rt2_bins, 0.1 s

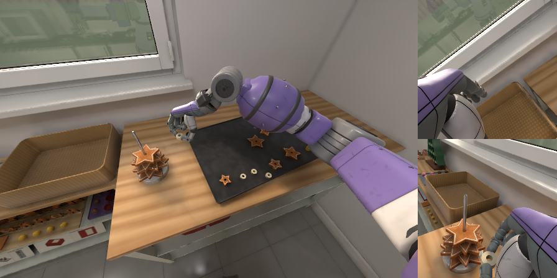R 457 45 184, -30 27 -91, 69 73 -1, 8, tips 18 30 106, 18 62 108, 6 44 67, -10 42 59. L 441 447 345, 0 0 -100, -99 -17 0, 96, tips 15 12 123, 21 -106 124, 4 -106 125, -13 -107 122. Base. Camera 142 -10 508, 68 -9 -73, -13 -99 0

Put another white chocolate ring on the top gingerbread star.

0 130 146 137 128 128 121 239 128 128 128 128 128 128 128 128 128 128 128 128 128 128 128 128 128 128 0 128 128 128 128 128 128 128 128 128 128 128 128 128 128 128
